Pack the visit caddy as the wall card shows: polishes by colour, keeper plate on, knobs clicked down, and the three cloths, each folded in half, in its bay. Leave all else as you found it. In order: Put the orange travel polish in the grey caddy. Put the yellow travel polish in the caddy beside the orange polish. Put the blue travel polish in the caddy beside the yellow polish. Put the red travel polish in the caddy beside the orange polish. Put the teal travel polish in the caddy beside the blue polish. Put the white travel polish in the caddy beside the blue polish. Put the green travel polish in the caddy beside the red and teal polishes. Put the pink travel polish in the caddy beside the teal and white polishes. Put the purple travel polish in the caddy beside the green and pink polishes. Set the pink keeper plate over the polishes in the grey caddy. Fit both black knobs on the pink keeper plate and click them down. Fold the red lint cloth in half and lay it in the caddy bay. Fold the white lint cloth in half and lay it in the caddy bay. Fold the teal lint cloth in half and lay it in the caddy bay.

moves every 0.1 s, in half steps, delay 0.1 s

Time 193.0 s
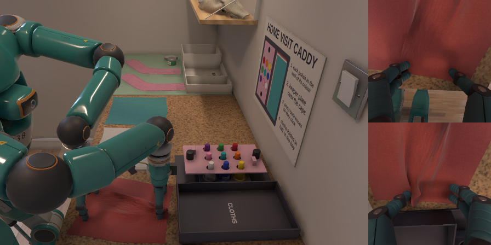C531 R488655395500600501494499600075t500453646i512546646m488546646e448582334 L439655393500600501506501400077t500547645i512453646m488453646e447577465

L500508500m500501501
hold
L500506500
Li500501500
Ri500501501m500502501 Lm500502501
hold
Li500501501
Rm500502500
R500508500498500501500t500491500i500511500m500512500 L499506498
R500506504t500480499i500522499m500523499 L499504496
R499506509t500474498i500531497m500532497 L497504493
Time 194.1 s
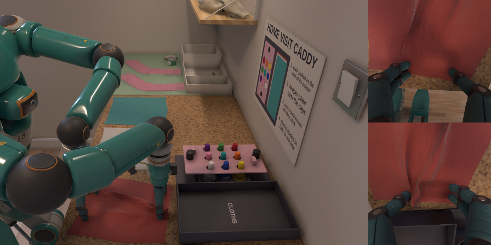C531 R488655395500600501494499600088t500445646i512550647m488550647e448582334 L439654393500600501506501400077t500547645i512453647m488453647e447577464

R498504511t500484499i500531495m500531495 L496504491i500501500m500502500
R498502511t500494500i500514497m500525494 L496502491t500495500i500504500m500506500
R501500508i500498501m500508498 L496502491t500489500i500509500m500511500
R500502506i500491503m500493503 L496502491t500483498i500514499m500515499
R498502507t500502500m500487504 L496502491
